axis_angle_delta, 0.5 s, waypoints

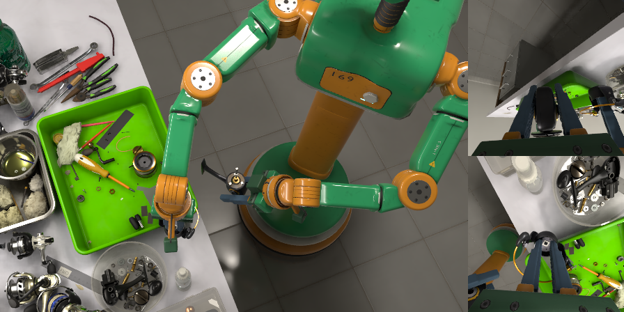R 472 -238 92, 0 -1 -100, 30 -95 1, 14. L 347 -162 86, -2 -67 -74, 100 -3 0, 32. Camera 765 -56 1261, -39 -10 -92, -39 92 6

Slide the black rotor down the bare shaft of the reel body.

right position: -1.5 0.4 6.9; rotation: 0.01 -0.01 1.00 7.5; gripper: 2.4
left position: 0.0 0.0 0.0; gripper: 0.0
